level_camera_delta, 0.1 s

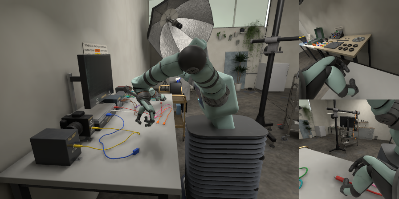R 87 390 1329, 5 74 67, 100 0 -7, 12, tips 14 22 91, 14 57 91, 5 37 62. L -35 281 598, -32 87 -38, -76 0 65, 13, tips 14 -22 90, 14 -57 92, 5 -37 62. Base. Camera 423, -1 27 96, 100 2 0

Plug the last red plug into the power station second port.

R503515516500500500501t500500500i500500500m500500500 L500500500500500500501t500500500i500500500m500500500
